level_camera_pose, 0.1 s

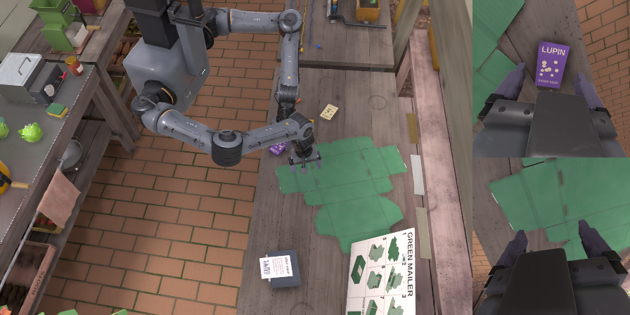R 172 1280 739, 13 99 1, 99 -14 10, 94. L 80 1364 930, -12 98 -12, -72 0 69, 88. Base. Camera 1408, -8 85 53, 100 9 0
R543820435513599501599486510094 L520841483488598488428500569088 B500500500

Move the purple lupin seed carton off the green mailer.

L519846482488598488427500569086
